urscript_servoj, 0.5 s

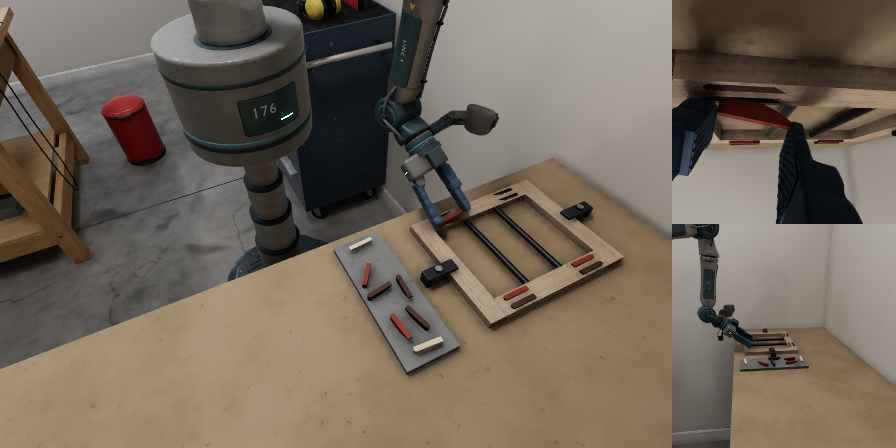R joints -31 72 115 26 -62 24, 569 215 53, 82 4 -57, 14 95 28, 51. Torso joints 408. Base. Camera 892 -312 628, -57 37 -73, 58 81 -5
servoj([-0.5488, 1.2590, 2.0134, 0.4606, -1.0895, 0.4147])
rq_move(110)
set_torso([0.408])
set_base([0.000, 0.000, 0.0000])

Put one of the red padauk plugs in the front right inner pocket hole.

servoj([-0.5784, 1.2594, 1.9818, 0.5755, -1.0266, 0.2593])
rq_move(136)
